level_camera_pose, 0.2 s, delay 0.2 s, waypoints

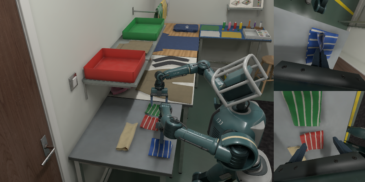R 129 980 1464, -2 98 -20, 99 0 -10, 89. L 124 1056 1173, -12 86 -50, -20 -52 -83, 3. Base. Camera 1095, -1 51 86, 100 3 0
R532745616498598480599500490089 L531764543488586450480448417003 B500500500

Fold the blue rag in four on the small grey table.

L532766545487585448481447418000
